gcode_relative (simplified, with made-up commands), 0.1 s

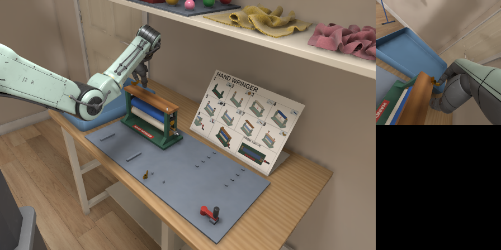R 605 -465 211, 7 -19 -98, 95 31 0, 25, tips 20 27 149, 19 91 150, 8 52 90, -13 48 79. Base. Camera -455 -267 713, 77 -32 -56, -34 -94 6

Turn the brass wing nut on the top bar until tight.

G91 G1 X-5.9 Y2.7 Z0.1 A0.3 B0.0 C-0.9 S22.3
M100 (index) 0.2 -2.9 0.2
